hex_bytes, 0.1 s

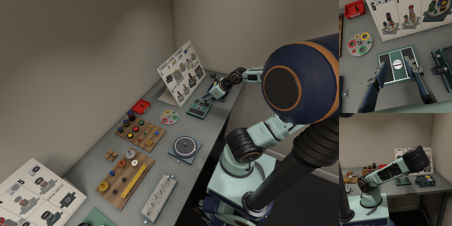R 137 712 737, -50 81 31, 53 1 85, 48. Base. Camera 809, -7 74 67, 100 10 0

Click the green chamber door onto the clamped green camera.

7D87FE885800800800A63800800800
